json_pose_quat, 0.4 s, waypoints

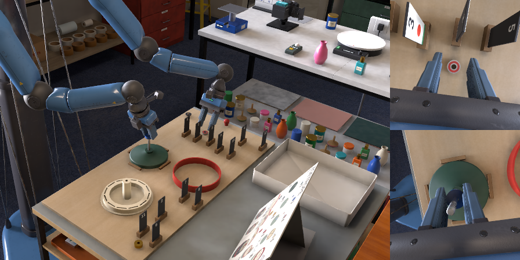R 471 125 120, -1 39 -92, 100 0 -1, 27. L 535 391 54, 0 -45 -89, -100 0 0, 41. Base. Camera 1419 -961 1066, -48 69 -54, 80 60 6
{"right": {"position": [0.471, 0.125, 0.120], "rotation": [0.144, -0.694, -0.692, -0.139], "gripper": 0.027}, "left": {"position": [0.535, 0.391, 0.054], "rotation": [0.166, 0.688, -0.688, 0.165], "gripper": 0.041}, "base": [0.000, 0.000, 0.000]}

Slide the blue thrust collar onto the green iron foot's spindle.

{"right": {"position": [0.470, 0.125, 0.073], "rotation": [0.128, -0.697, -0.695, -0.123], "gripper": 0.000}, "left": {"position": [0.534, 0.392, 0.032], "rotation": [0.162, 0.688, -0.688, 0.164]}}
